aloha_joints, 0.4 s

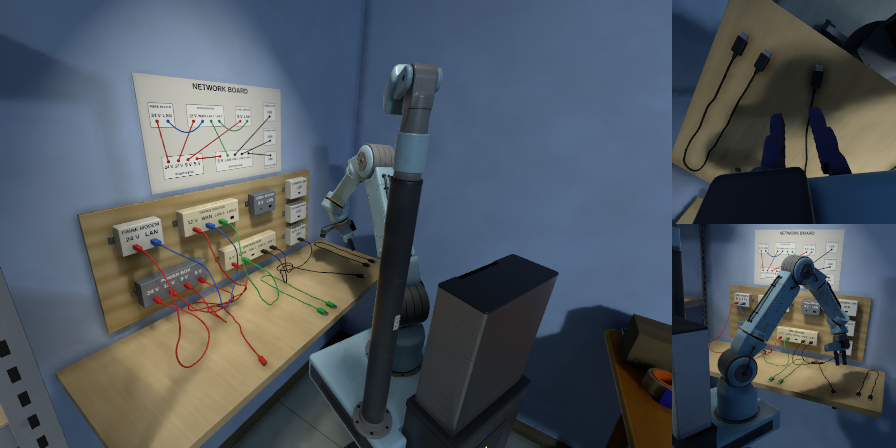R joints 15 29 6 107 -51 66 109, 502 -161 972, -18 -38 -91, -91 42 0, 25. Torso joints 505. Base. Camera -395 556 1496, 76 -54 -36, -56 -83 6
[0.263, 0.510, 0.107, 1.863, -0.886, 1.146, 1.907, 0.34, 0.505, 0.000, 0.000, 0.000]

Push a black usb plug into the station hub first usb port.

[0.345, 0.665, -0.006, 1.659, -0.750, 1.310, 2.054, 0.34, 0.506, 0.000, 0.000, 0.000]
